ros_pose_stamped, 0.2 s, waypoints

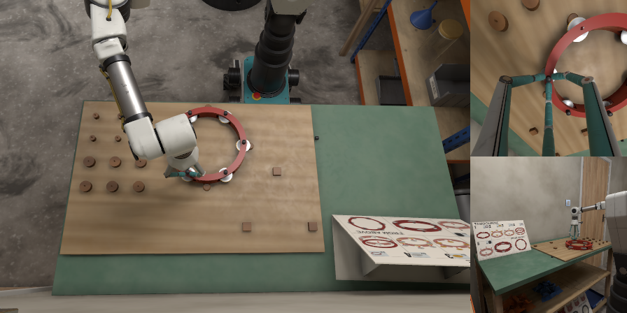R 614 -328 62, -1 0 -100, -54 84 0, 14, tips 0 -14 199, 12 6 199, -11 6 200. Base. Camera 900 -238 1020, -33 5 -94, 0 100 6
pose: {position: {x: 0.6136, y: -0.3282, z: 0.0616}, orientation: {x: 0.280, y: -0.960, z: 0.000, w: 0.005}}
gripper: {position: 0.0141}
thumb: {thumb_x: 0.0000, thumb_y: -0.0144, thumb_z: 0.1991}
index: {index_x: 0.0118, index_y: 0.0062, index_z: 0.1990}
middle: {middle_x: -0.0109, middle_y: 0.0065, middle_z: 0.1995}
base: {forward: 0.0000, left: 0.0000, turn_left: 0.000}

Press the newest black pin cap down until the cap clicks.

pose: {position: {x: 0.6139, y: -0.3286, z: 0.0681}, orientation: {x: 0.280, y: -0.960, z: 0.000, w: 0.005}}
gripper: {position: 0.0162}
thumb: {thumb_x: 0.0000, thumb_y: -0.0145, thumb_z: 0.1991}
index: {index_x: 0.0125, index_y: 0.0071, index_z: 0.1990}
middle: {middle_x: -0.0126, middle_y: 0.0073, middle_z: 0.1995}
base: {forward: 0.0000, left: 0.0001, turn_left: 0.000}
